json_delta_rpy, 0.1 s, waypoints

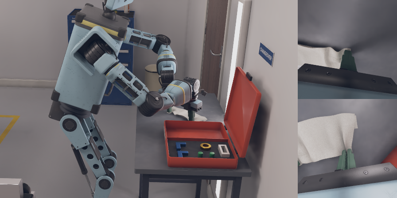R 520 -64 14, 11 9 -99, 69 -72 1, 3. L 406 57 15, 11 10 -99, -68 73 0, 0. Base. Camera 231 -2024 887, 3 93 -36, 100 -1 4

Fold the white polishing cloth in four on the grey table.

{"right": {"position": {"x": -0.1, "y": -0.4, "z": -2.1}, "rotation": {"roll": 0.0, "pitch": 0.1, "yaw": 0.0}, "grip": 0.00}, "left": {"position": {"x": 0.7, "y": 1.3, "z": -3.3}, "rotation": {"roll": 0.0, "pitch": 0.0, "yaw": 0.2}}, "base": {"forward": -0.5, "left": 0.7, "turn_left": 0.0}}
